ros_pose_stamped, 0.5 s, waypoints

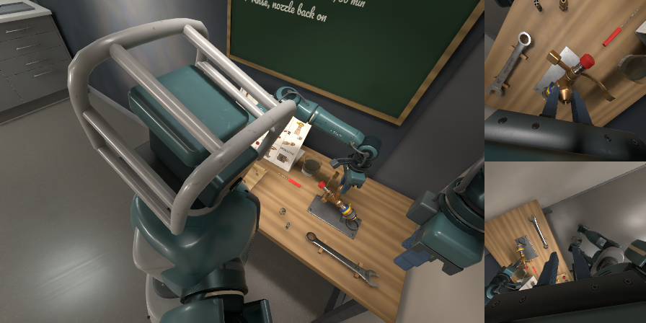R 358 -160 505, 1 0 -100, -80 -60 0, 28. L 552 190 177, -1 0 -100, 33 94 0, 23. Base. Camera 53 -253 850, 15 66 -73, 99 -15 7
right_pose: {position: {x: 0.3584, y: -0.1600, z: 0.5046}, orientation: {x: -0.893, y: 0.450, z: -0.004, w: 0.000}}
right_gripper: {position: 0.0278}
left_pose: {position: {x: 0.5524, y: 0.1897, z: 0.1775}, orientation: {x: -0.168, y: -0.986, z: 0.000, w: 0.005}}
left_gripper: {position: 0.0233}
base: {forward: 0.0000, left: 0.0000, turn_left: 0.000}

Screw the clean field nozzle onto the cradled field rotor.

right_pose: {position: {x: 0.3581, y: -0.1600, z: 0.5047}, orientation: {x: -0.893, y: 0.450, z: -0.004, w: 0.000}}
left_pose: {position: {x: 0.5523, y: 0.1895, z: 0.1774}, orientation: {x: -0.654, y: -0.757, z: 0.005, w: 0.003}}
left_gripper: {position: 0.0002}
base: {forward: -0.0002, left: 0.0002, turn_left: 0.000}
